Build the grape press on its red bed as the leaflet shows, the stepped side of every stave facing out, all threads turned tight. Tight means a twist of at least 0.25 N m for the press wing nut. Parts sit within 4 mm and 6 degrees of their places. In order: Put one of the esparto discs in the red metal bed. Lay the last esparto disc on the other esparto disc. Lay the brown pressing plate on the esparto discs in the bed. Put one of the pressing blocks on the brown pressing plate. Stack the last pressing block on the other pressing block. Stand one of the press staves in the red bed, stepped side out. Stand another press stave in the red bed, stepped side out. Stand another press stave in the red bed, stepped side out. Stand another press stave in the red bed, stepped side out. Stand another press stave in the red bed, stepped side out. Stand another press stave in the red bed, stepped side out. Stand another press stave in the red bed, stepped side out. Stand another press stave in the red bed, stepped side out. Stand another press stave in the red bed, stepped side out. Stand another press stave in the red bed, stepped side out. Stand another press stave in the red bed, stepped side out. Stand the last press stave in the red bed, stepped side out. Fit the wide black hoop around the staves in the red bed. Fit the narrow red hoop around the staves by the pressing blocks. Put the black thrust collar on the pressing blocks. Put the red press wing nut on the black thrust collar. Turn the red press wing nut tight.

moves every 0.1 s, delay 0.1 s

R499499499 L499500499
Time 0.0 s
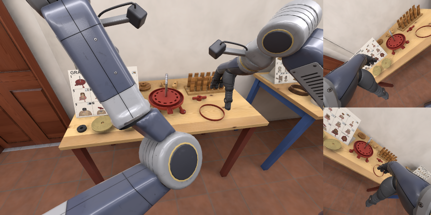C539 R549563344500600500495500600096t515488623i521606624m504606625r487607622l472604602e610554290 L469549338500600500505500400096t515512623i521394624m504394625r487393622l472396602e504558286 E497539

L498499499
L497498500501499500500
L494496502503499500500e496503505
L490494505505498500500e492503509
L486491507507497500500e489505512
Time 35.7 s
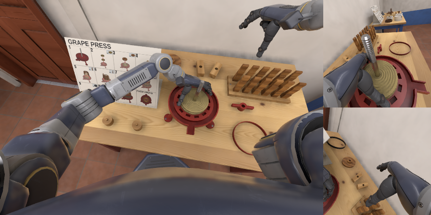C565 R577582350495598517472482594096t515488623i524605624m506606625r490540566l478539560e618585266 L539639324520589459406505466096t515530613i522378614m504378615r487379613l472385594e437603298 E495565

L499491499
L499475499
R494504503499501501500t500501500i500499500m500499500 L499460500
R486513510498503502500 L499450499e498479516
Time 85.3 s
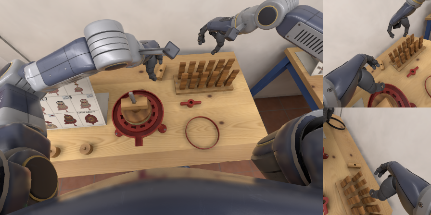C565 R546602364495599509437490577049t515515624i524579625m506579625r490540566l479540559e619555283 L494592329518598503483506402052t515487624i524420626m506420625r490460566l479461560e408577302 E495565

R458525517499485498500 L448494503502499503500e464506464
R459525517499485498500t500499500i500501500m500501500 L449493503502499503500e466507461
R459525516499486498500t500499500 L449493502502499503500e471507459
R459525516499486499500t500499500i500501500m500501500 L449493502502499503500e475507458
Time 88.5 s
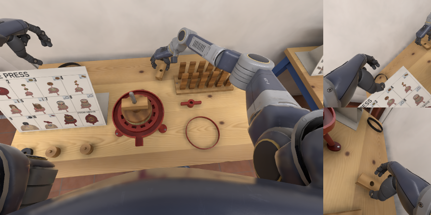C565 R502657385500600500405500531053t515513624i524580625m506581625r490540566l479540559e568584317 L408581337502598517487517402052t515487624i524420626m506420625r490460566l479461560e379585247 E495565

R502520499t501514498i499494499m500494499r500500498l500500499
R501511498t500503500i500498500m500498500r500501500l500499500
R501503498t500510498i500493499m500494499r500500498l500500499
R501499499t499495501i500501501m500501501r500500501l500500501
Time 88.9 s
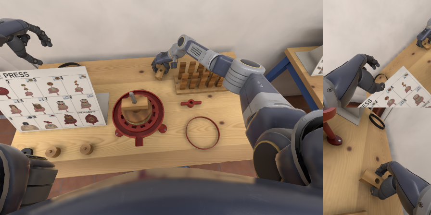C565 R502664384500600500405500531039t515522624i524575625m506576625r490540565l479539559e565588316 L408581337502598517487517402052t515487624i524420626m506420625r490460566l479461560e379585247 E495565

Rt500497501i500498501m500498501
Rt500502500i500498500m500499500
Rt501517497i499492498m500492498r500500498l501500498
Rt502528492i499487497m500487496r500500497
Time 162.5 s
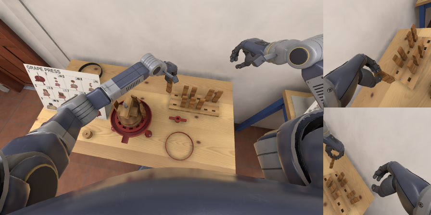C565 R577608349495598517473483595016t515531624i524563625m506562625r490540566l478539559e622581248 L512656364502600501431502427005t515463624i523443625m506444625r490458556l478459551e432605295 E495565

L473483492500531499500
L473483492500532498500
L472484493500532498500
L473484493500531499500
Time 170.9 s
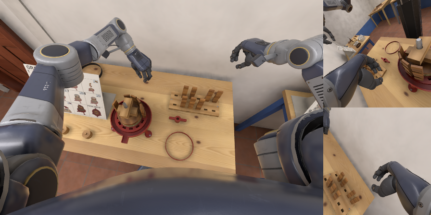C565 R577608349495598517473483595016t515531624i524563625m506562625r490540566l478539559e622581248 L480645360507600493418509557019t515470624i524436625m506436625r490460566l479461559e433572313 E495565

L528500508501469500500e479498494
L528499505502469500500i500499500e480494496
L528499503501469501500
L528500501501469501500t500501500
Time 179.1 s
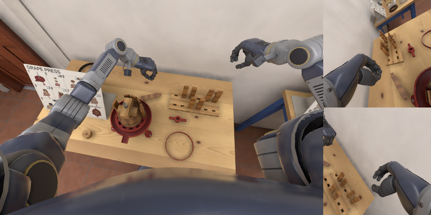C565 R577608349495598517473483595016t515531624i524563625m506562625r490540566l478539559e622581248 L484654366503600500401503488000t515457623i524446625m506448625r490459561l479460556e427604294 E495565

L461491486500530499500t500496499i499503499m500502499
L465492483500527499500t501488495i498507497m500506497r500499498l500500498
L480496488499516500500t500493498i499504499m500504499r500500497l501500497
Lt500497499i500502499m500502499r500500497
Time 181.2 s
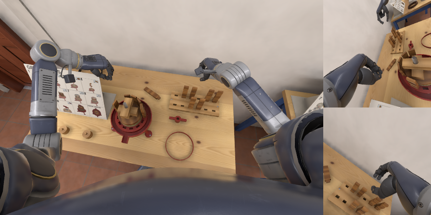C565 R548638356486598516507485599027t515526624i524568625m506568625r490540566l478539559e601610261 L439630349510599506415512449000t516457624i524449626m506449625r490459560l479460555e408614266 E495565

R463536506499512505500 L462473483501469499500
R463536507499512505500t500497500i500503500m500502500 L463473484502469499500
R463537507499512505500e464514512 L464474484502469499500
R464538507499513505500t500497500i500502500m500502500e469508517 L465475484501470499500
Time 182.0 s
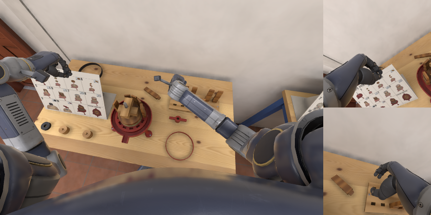C565 R514672363478596519544493589038t514520624i524573625m507573625r490540566l478539559e572623275 L408609338502598518485518403000t515457624i524449626m506449625r490459560l479460555e411619252 E495565

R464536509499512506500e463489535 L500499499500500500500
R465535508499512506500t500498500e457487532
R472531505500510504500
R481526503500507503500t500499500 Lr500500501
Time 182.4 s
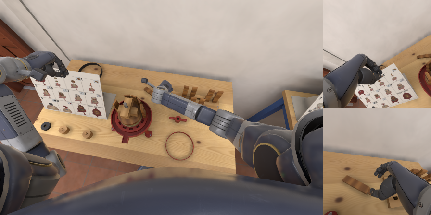C565 R498689366475594521560498580043t515518624i524576625m507576625r490540566l478539559e556618289 L407608337502598517488518402000t516457624i524449626m506449625r490459560l479460555e411619252 E495565

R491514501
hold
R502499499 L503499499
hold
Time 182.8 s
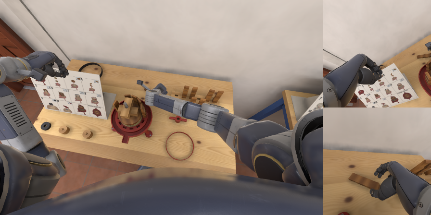C565 R493696367474594523565500576044t515517624i524576625m507576625r490540566l478539559e547616293 L407608337502598517487518402000t516457624i524449626m506449625r490459561l479460555e411619252 E495565

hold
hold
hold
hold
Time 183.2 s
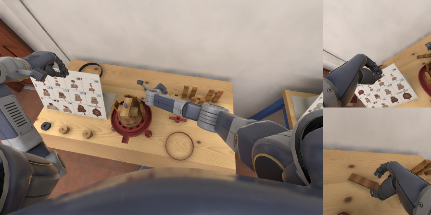C565 R493696367474594523565500576044t515517624i524576625m507576625r490540566l478539559e547616293 L407608337502598517487518402000t516457624i524449626m506449625r490459561l479460555e411619252 E495565

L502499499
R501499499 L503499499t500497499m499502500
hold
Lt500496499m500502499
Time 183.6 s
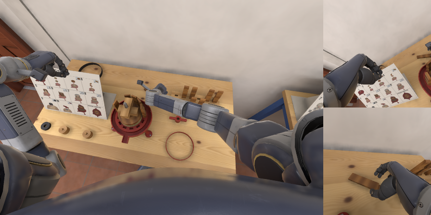C565 R493696367474594523565500576044t515517624i524576625m507576625r490540566l478539559e547616293 L408608337502598517487518402000t515457624i524449626m506449625r490459561l479460555e411619252 E495565

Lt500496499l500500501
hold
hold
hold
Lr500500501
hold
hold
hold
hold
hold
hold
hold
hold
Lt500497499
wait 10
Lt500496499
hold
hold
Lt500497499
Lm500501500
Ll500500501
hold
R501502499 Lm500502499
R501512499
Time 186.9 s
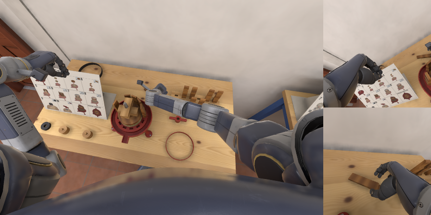C565 R493696367474594523565500576044t515517624i524576625m507576625r490540566l478539559e547616293 L408608337502598517487518402000t515458625i524449626m506449626r490459562l478460557e411619252 E495565

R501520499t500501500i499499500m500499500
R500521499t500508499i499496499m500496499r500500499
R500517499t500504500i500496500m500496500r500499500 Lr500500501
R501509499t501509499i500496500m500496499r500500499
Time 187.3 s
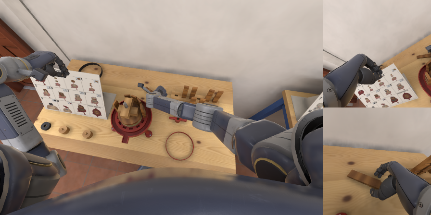C565 R493703368474594523565500576040t515519624i523575625m507575625r490540566l478539559e541615293 L408608337502598517487518402000t515458625i524449626m507450625r490459562l478460557e411619252 E495565

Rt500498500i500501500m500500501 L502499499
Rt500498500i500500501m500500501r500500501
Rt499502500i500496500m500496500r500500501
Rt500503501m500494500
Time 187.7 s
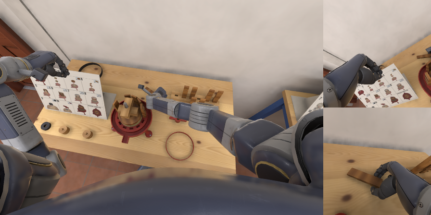C565 R493706368474594523565500576035t515522624i524573625m507573626r490540565l478539559e538614293 L408608338502598517487518402000t515458625i524449626m507450625r490459563l478460557e411619252 E495565

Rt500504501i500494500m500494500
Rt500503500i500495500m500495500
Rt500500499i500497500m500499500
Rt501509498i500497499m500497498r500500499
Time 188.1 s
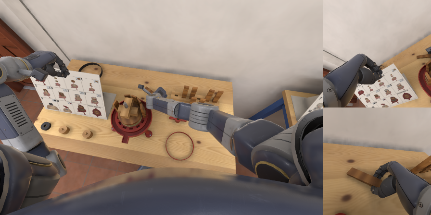C565 R493706368474594523565500576027t515525625i524567626m507566626r490540566l478539559e538614293 L408608338502598517487518402000t515458625i524449626m507450625r490459563l478460557e411619252 E495565

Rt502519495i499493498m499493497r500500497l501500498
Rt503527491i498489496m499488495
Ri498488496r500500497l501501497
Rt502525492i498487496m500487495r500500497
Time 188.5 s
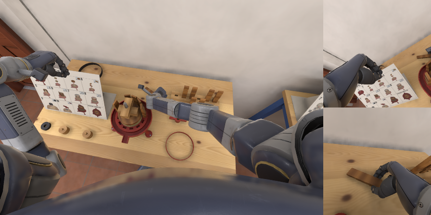C565 R493706368474594523565500576024t515527624i524566625m506566625r490540564l479539558e538614293 L408608338502598517487518402000t515458625i524449626m507450625r490459563l478460557e411619252 E495565

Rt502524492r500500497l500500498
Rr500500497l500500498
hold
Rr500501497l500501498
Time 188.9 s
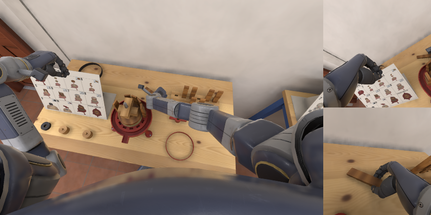C565 R493706368474594523565500576024t515527624i523566625m507566625r490540560l479540554e538614293 L408608338502598517487518402000t515458625i524449626m507450625r490459563l478460557e411619252 E495565

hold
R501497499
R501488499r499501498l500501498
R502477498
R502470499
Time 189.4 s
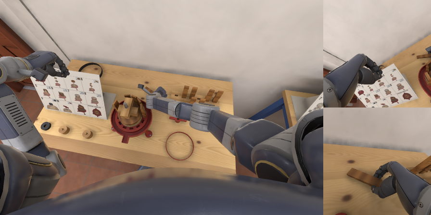C565 R493704367474594523565500576024t515527624i523566625m507566625r490541557l478541552e540615293 L408609338502598517487518402000t515458625i524449626m507450625r490459563l478460557e411619252 E495565

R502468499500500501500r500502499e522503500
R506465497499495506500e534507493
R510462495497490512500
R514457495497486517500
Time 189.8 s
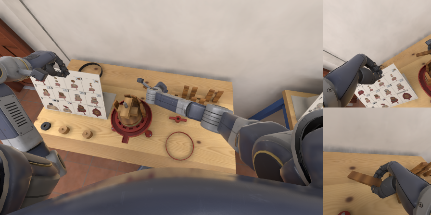C565 R494690367470593521563503578024t515527624i523566625m507566625r490543556l478542551e553617291 L408608337502598517487518402000t515458625i524449626m507450625r490459563l478460557e411619252 E495565

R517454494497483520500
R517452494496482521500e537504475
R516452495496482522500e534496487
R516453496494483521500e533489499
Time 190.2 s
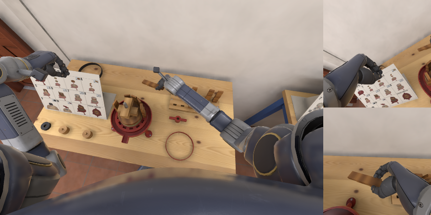C565 R499669364442581506540522589024t515527624i523566625m507566625r490543556l478542551e570622278 L408608338502598518487518402000t515458625i524449626m507450625r490459563l478460557e411619253 E495565

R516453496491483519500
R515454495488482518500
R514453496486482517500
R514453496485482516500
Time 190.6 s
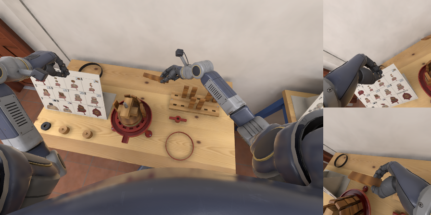C565 R505649361423560480507540591024t515527624i523566625m507566625r490543556l478542551e583616280 L408608338502598517487518402000t515458625i524449626m507450625r490459563l478460557e411619252 E495565

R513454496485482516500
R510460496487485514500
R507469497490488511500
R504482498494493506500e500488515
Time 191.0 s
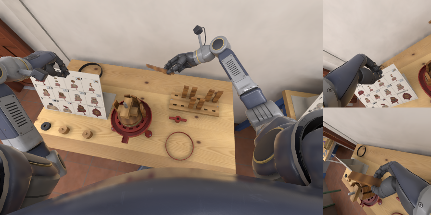C565 R510629358421535450475555579024t515527624i523566625m507566625r490543556l478542551e587608290 L408608338502598517487518402000t515458625i524449626m507450625r490459563l478460557e411619252 E495565

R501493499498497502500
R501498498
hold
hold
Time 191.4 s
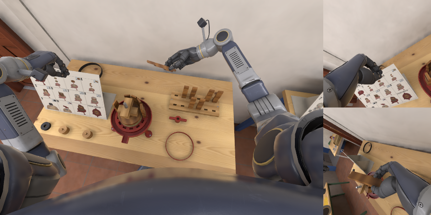C565 R511624358423528443466558574024t515527624i523566625m507566625r490543556l478542551e587605293 L408608337502598517487518402000t515458625i524449626m507450625r490459563l478460557e411619252 E495565

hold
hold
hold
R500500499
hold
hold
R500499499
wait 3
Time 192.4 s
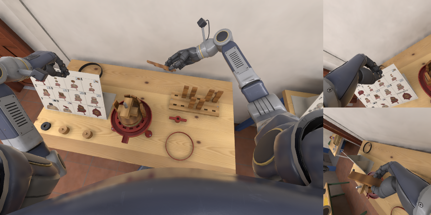C565 R511624358423528443466558574024t515527624i523566625m507566625r490543556l478542551e587605294 L408608337502598517487518402000t515458625i524449626m507450625r490459563l478460557e411619252 E495565

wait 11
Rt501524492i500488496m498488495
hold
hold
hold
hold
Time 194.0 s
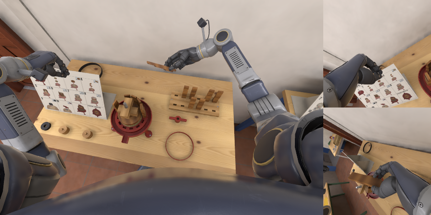C565 R511624358423528443466558574022t514528624i524563624m505566625r490543556l478542551e587605294 L408608337502598517487518402000t515458625i524449626m507450625r490459563l478460557e411619252 E495565

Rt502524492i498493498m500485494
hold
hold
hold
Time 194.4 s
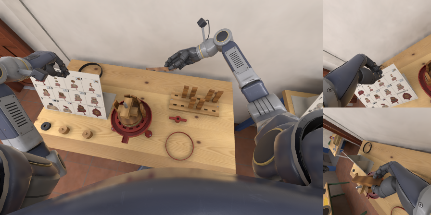C565 R511624358423528443466558574020t515530624i524563624m505567625r490543556l478542551e587605294 L408608337502598517487518402000t515458625i524449626m507450625r490459563l478460557e411619252 E495565

L512499502502504495500
L525498506504508489500t500498499i500501499m500500499l501501501
L535497509506511485500t500505500i501492501m500494500r500500502l500500501
Rt500523492i499491497 L541497511507513482500t500503500i500496500m500496500l500501502
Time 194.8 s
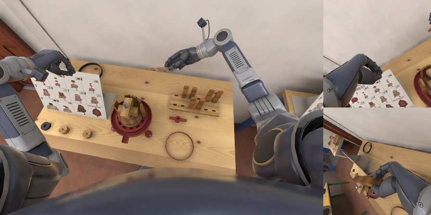C565 R511624358423528443466558574020t515530624i524563625m505567625r490543556l478542551e587605294 L415608340514597521482523404000t516458624i524448626m507449625r490459563l479461557e412620253 E495565

L544498511507514481500t499512500i500489500m500489500l500500502
L544498511507514481500t499504500i499498499m500497500r500501501e511505502
L544498512507514480500t500509500i500492500m500491500e509504503
L543498512506514480500i500495500
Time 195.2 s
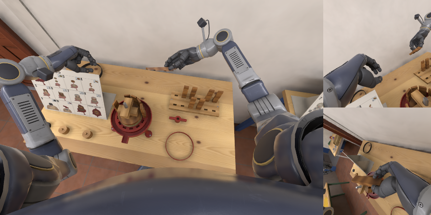C565 R511624358423528443466558574020t515530624i524563624m505567626r490543556l478542551e587605294 L436607345546586523471539413011t515466624i524440625m507441625r490460566l478461559e418622254 E495565

L543499513505514480500
L544499513505514479500
L545499513505513479500
L545499513504513480500
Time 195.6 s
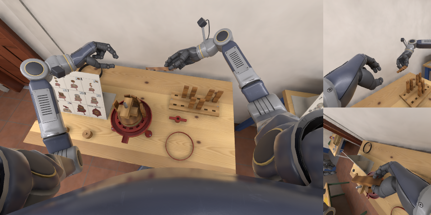C565 R511624358423528443466558574020t515530624i524563624m505567626r490543556l478542551e587605294 L457605351574565515468555423022t515471624i524435626m507434625r490460566l479461560e422623257 E495565

L543503511504511484500
L540507508503508488500
L534509504501504493500
L525509501
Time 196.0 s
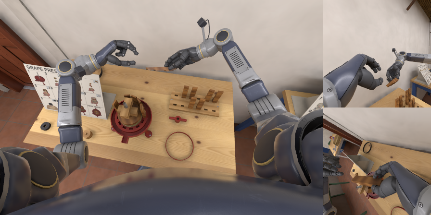C565 R511624358423528443466558574020t515530624i524563624m505567626r490543556l478542551e587605293 L476607355588547505470565430022t515472624i524435626m507434625r490460566l479461560e426623262 E495565

L513506499
hold
Rt499522492m501484493 L500500498501500500500
hold
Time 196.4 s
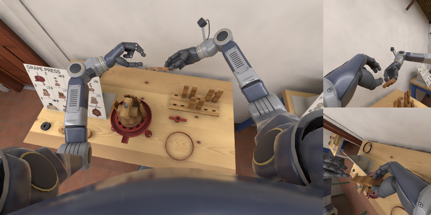C565 R511624358423528443466558574020t515530624i524563624m505567626r490543556l478542551e587605293 L481609355589546505470565430022t515472624i524435626m507434625r490460566l479461560e428624262 E495565

hold
hold
hold
hold
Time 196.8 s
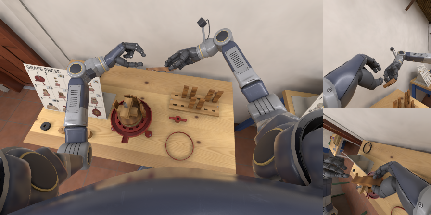C565 R511624358423528443466558574021t514529624i525562624m506567625r490543556l478542551e587605293 L481609355589546505470566431022t515472624i524435626m507434625r490460566l479461560e429624262 E495565

L498499499
hold
L499499499
Rt501523492
hold
L500500498
L501502495500497498500
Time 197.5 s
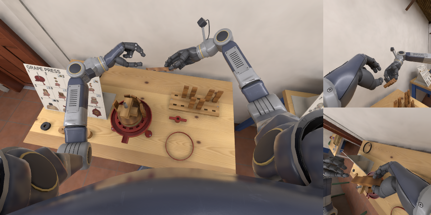C565 R511624358423528443466558574021t514529624i525562624m506567625r490543556l478542551e587605293 L480609355589546505470566431022t515472624i524435626m507434625r490460566l479461560e428624262 E495565

L501506492500494495500
L502510489500492492500
L503513487501490491500
Rt502523493i497492498m499483493 L504515487501489490500
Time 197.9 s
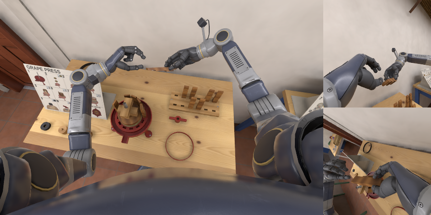C565 R511624358423528443466558574021t514529624i525562624m506567625r490543556l478542551e587605293 L481611353591540512480567429022t515472624i524435626m507434625r490460566l479461560e434627255 E495565

L505514488501489490500
L511512494500493494500
L516508500500497497500
L511504501
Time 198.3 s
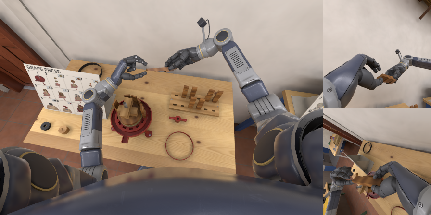C565 R511624358423528443466558574021t515529624i523563625m505567625r490543556l478542551e587605294 L484617350592528526500569428022t515472624i524435626m507434625r490460566l479461560e443629243 E495565

L504502500
hold
Lt500495500i500505500m500504500
Lt500494500i500506500m500505500
